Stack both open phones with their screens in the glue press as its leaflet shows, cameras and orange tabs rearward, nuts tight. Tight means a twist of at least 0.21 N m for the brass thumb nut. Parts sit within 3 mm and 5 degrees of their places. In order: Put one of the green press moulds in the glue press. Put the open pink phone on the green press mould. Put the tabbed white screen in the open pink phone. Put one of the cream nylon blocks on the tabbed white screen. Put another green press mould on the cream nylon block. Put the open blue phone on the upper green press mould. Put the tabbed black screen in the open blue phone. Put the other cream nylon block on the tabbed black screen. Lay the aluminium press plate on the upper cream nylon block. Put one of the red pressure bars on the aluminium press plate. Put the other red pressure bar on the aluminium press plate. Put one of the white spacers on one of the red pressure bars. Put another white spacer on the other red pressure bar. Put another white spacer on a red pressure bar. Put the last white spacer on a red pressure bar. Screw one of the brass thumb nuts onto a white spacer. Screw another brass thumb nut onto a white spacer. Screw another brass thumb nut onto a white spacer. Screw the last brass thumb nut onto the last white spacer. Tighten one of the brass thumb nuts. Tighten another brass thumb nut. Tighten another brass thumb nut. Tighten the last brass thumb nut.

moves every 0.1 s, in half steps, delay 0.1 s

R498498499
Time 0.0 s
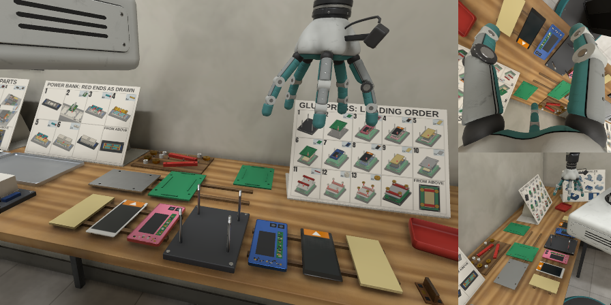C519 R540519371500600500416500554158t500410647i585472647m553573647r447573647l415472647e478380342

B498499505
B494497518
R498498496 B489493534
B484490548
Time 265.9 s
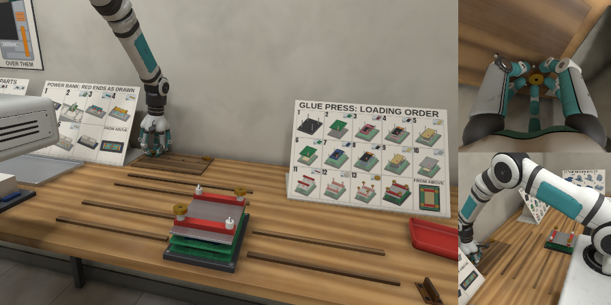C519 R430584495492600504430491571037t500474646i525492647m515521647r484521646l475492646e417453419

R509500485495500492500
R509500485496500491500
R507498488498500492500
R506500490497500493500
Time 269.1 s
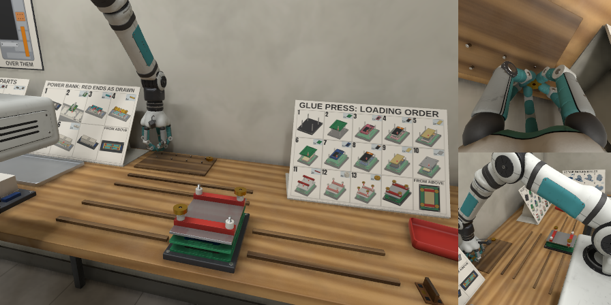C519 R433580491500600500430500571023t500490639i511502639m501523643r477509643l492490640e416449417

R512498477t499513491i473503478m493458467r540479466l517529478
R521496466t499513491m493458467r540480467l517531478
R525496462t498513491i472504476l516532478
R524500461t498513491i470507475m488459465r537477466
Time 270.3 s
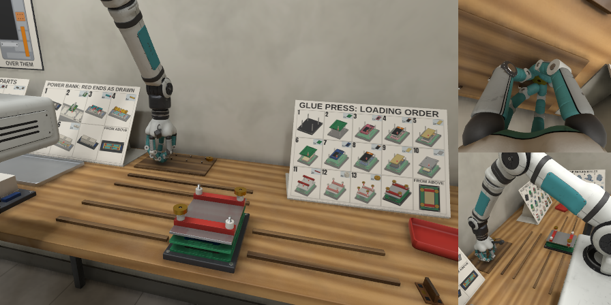C519 R441585477500600500430500571021t500488641i509486641m521494635r503522642l492513636e421445413

R501498503t500501500i499500500m500499500r501500500l501501500
R499498506t500500499i501500500m501500500r501500499l500501499
R498496508t500500499i501501500m500501500r500500499
R499496506t500499499i501501499m500501499l500499499
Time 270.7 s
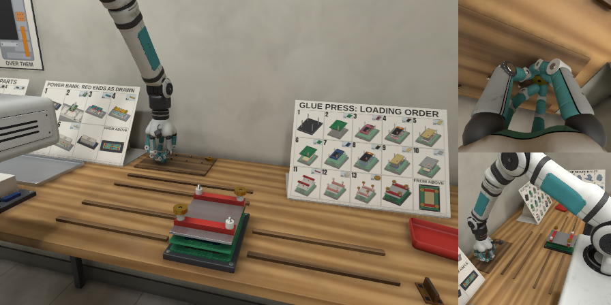C519 R441585478500600500430500571025t500487642i510484642m522495636r503525642l492515636e421446414

Rt500498500m500501499r500499499l499499500
Rt500495501i505501500m502505501r497501500l495496502
R501498498t500489503i510500502m500518507r489504502l483486507
Rt500488505i512505504m498527510r483503504l482485509
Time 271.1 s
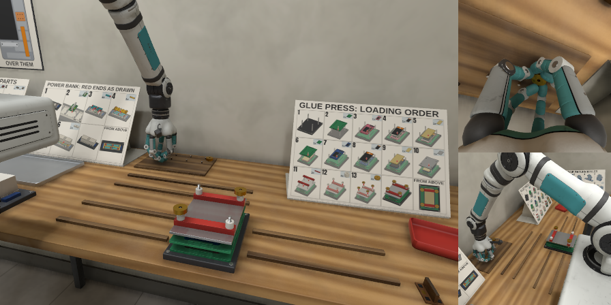C519 R441585479500600500430500571028t500484641i515484642m523498636r501526642l489512637e421446414

Rt500490504i511506504m499526510r485501504l486486508
Rt500494502m501521506r490498502l493489504
Rt500496501i504503501m497507502l497492502
R501498498500506500500t500500501i500502501m495498500r499496501l501495502
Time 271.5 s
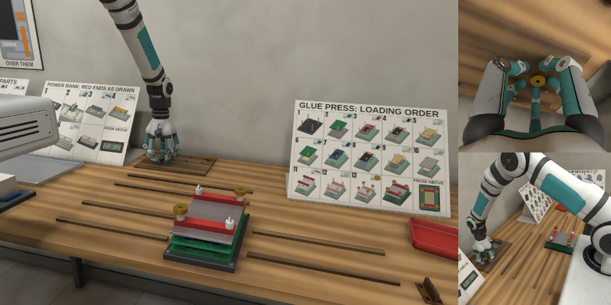C519 R441585479500600500430500571047t500472646i526490646m522527647r484526646l473495645e421446414

R498498499500518500500t500503499i496503498m495494497r501495498l504499499
R496498502500524500500t500514494i481507491m488483491r511484491l519505491
R493498503500522500500t500501500i500500501m499499500r500499500l500499500
R493500503500518500500t500501500i499500500m499498500r501499500l502500500
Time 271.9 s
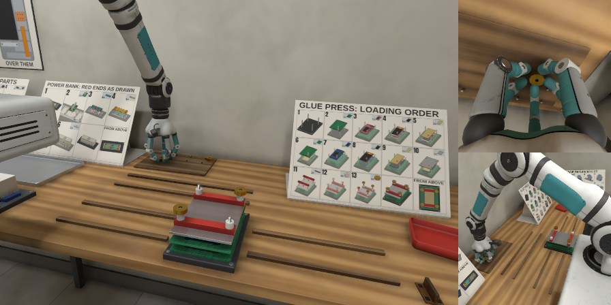C519 R441584480500600500440500580027t500479643i518494643m513518643r487517643l482494642e420446414

R495500501500512500500t500493503i508498503m503505504r496506504l491497504
Rt500496502m502503502l495499502
Rr498503502
R501498498
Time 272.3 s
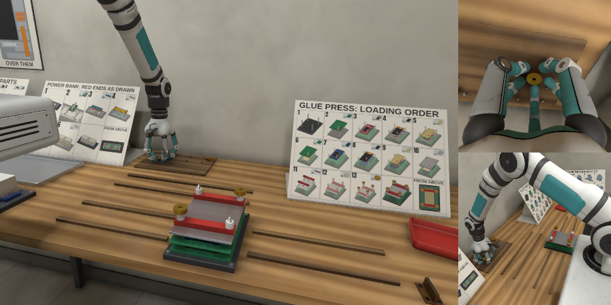C519 R440585481500600500446500584038t500473646i525492646m516522646r484522646l475492646e420447415

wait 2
Rt500504500i498501500m498497500r502497500l503501500
Rt500506500i496501500m497496500r503496500l504501500
Rm497496500r503496500
Rt500505500i496501500m497496500r503496500l504501500
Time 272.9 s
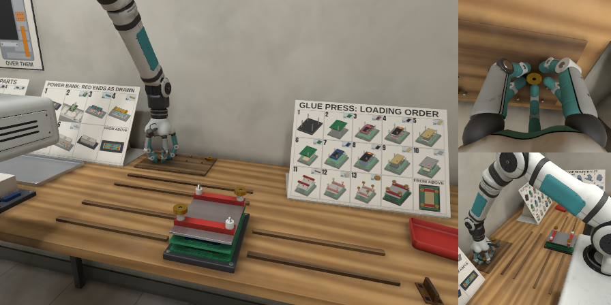C519 R440585481500600500446500584033t500477647i524492646m514520647r485520647l477493646e420447415

Ri496501500m498497500r503497500l504501500
Rt500503499i497501499m498497498r503497498l503501499
Rt500510495i487504494m492488493r509488493l513504494
Rt500510495m492489493l513504493
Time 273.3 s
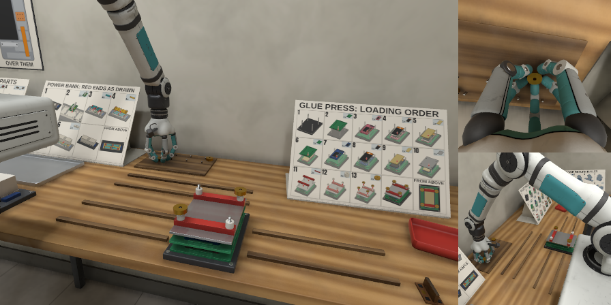C519 R440585481500600500446500584024t500480647i520493646m512516646r488517646l480494646e420447415

R501494498i490503495m493491495r506491495l511503495
R501488498t500508496l510503495
R501482498i492503496m493493496r505492496l509503496
R499476497t500507497i492502496m494493496r505493496
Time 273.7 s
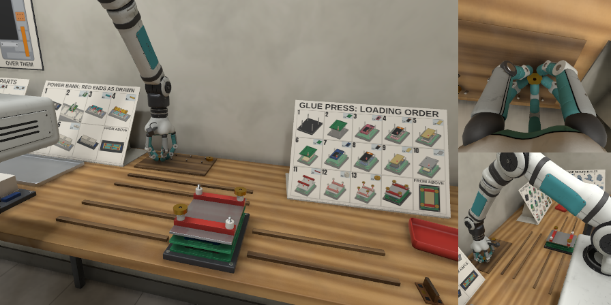C519 R440583481500600500446500584021t500481646i519494645m512515645r489515646l481494646e420446414

R499478497m494494496l508502496
R501488498t500506497i493501497m495494496r505494496
Ri494501498m495495497l507502497
Rt500505498i495501498m496496497r504495497l506501497
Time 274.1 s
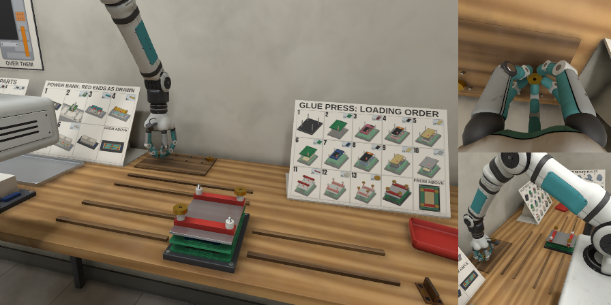C519 R440580480500600500446500584022t500481646i519494645m511515646r489515646l481494646e419444413

Rt500504498i495501498m496496498r503496498l505501498
R508490491502502501500i496501498
R523478477t500504498m497497498r503497498l504501498
R538468460500496500500t500503498i497500498m497497498r502497498
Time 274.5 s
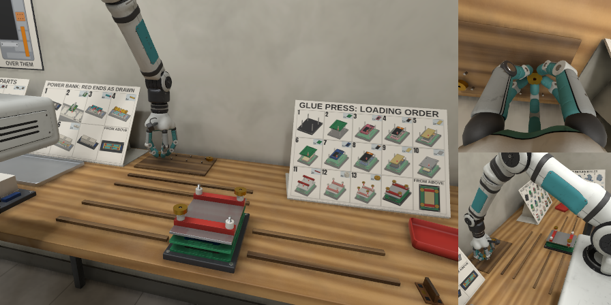C519 R441579479500600500446500584022t500481646i519494646m511516646r489516646l481494646e420443413

R548460447500490500500m497498498l503501498
R550456436500480500500i497500499
R548458424500468500500t500505498i494501498m496495497r504495497l506502497
R547460414500458500500t500508497i490503496m493491495r507492495l511503495
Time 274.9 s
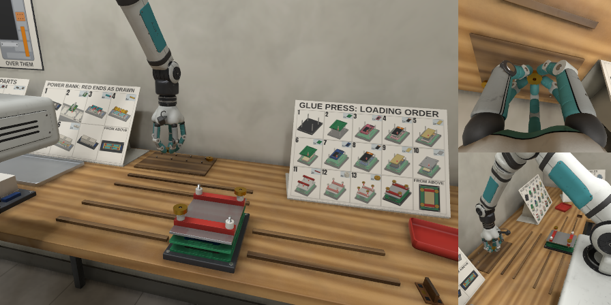C519 R451571467500600501437499577023t500481646i519494646m511516646r488516646l481494646e424434404

R544460407500454500500t500511495i487504493m491488493r509488493l514504493
R542462402498452499500t500511494i486504492m491488492r509488492l515504492
R541464401498452499500t500510495i488503494m492490494r508490494l512504494
R541466401498452499500t500508496i491501495m493493495r506493495l510503495
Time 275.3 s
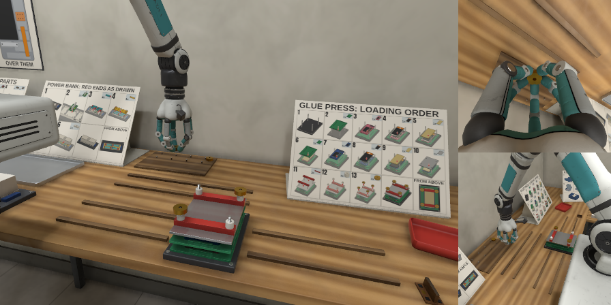C519 R461562446500600501414499550021t500482646i518494645m511515646r489515646l482494645e427423391

R542470399498452499500t500506497i493501496m494494496r505494496l508502496
R542474399500452500500t500505497i494500497m495495497r504495497l507501497
R542480399500452500500t500505498m495495497r504495497l506501497
R543486397498452499500
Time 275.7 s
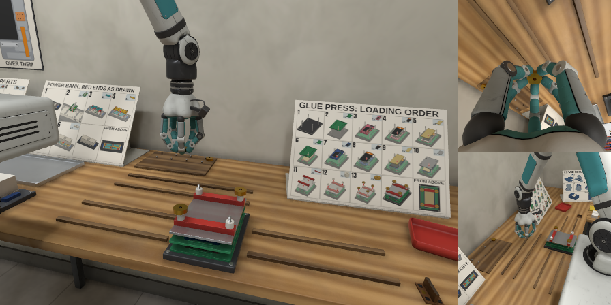C519 R470556424499600501401499516022t500481646i519494645m511515646r489515646l481494646e428415377

R543490397498452499500t500507497i493501497m494494496r505494496l508502496
R542494399498454499500
R540496403498456499500t500506497i494501497m495495497r504495497l507502497
R534498416498468499500t500505498i495501498m496496498r504496498l506501498
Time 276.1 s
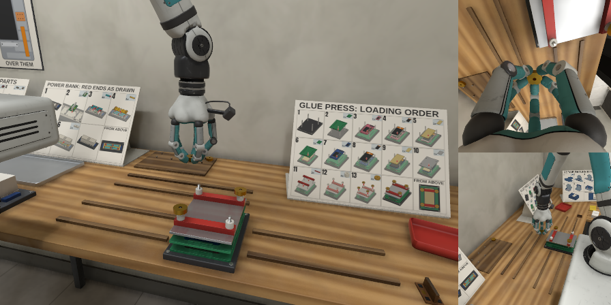C519 R480555402499600501402499480022t500481646i519493645m511515646r489515646l481494646e430411366

R525498438498486499500t500504498m496497498r503497498l505501498
R515500463i496500498
Rt500503499i498500499m497498499r502498499l503500499
hold
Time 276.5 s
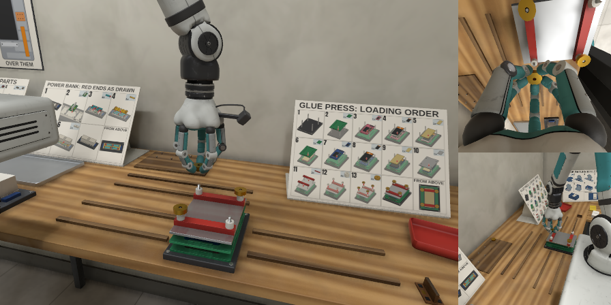C519 R485555390499600500405500470022t500481647i519494646m511516646r489516646l481494646e432410360

Rt500502499i498499499m498499499r502499499
Ri499499500l502500499
Rm499499499r501500499l501500499
Rt500502499
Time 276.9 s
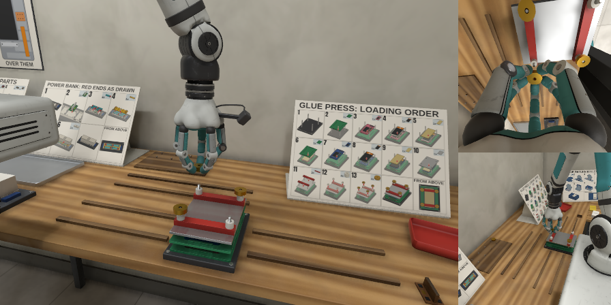C519 R485555390500600500405500470023t500481647i520493646m512516647r488516646l481493646e432410360

Ri499500499
Rt500503498i497501498m497497498r503497498l504501498
R498498499
Rt500504498i496502498m496496497r503496498l505501498
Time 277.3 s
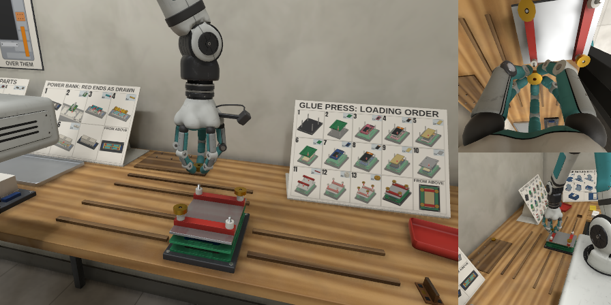C519 R485555390500600500405500470023t500481646i519493645m512516646r488517646l481494646e432410360

Rt500506497i493503497m494493495r505493496l508502496
R498502499t500508496i490504495m493491494r507491495l511503495
R499520502
R499536502i491503496
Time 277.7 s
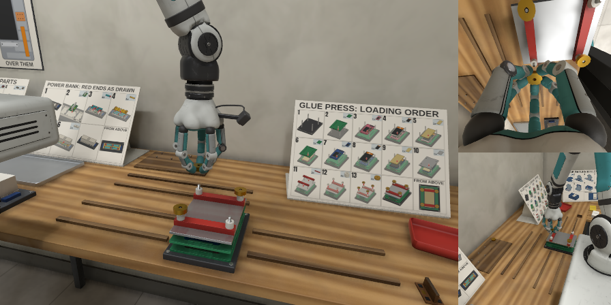C519 R485555390500600500405500470022t500482646i518494645m511516646r489515646l481494645e432410360

R500536500
R498528499l510503495
R498520499
R498514499t500507497i492502496m494492496r506493496l509502496
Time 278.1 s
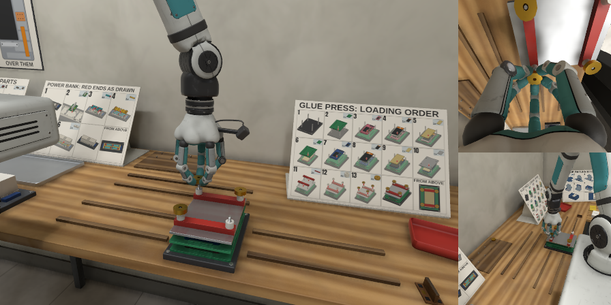C519 R484563391499600500405499470022t500482646i518494645m511516646r489515646l481494646e437414363

R498514499m494493496
R498516499t500506497i493502496r506494496l508502496
hold
R498502499
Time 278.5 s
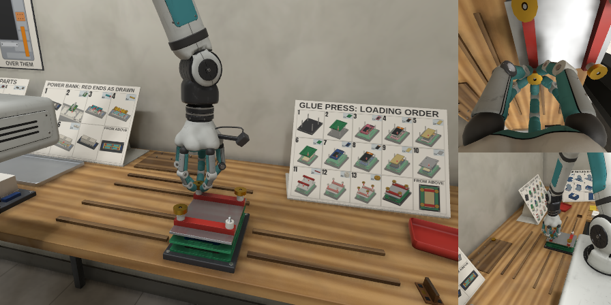C519 R485566391500600500405500470022t500482646i519493645m511515646r489515646l482494646e440416365

Rt500507496i492503496m493492495r506493496l509503495
Rt500508496i490504495m493491494r507492495l510503494
R498502499500506500500t500509496i489504495m492490494r507491495l511503494
R498502499500542500500t500510495i487504493m491489492r508490493l513504493
R498502499500582500500t500511495m490488492r509489493l514504493
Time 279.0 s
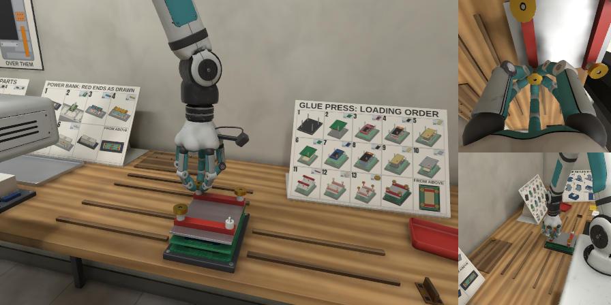C519 R485566391500600500403500476021t500482646i519494645m512515646r489515646l482494645e440416365

R498502499500598500500t500510495m490489492r508489493l513503493
R498502499500600500500i488504494m490490493r508490494
R498502499500602500500t500509495i489504494r507491494l512502494
R498502499500602500500i490504495m491491494
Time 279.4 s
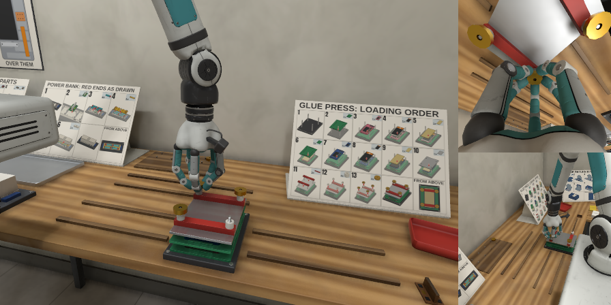C519 R485566391500600500412500547021t500482646i518493645m512515646r489515646l482494645e440416365

R498502499500602500500t500509496r506491495l511502495
R498502499502602501500r507491495
R498502499502602501500t500509495i489504494m490490493r507491494l512503494
R499502497499602502500t500509496i490504495m491491494r507491495l511503494
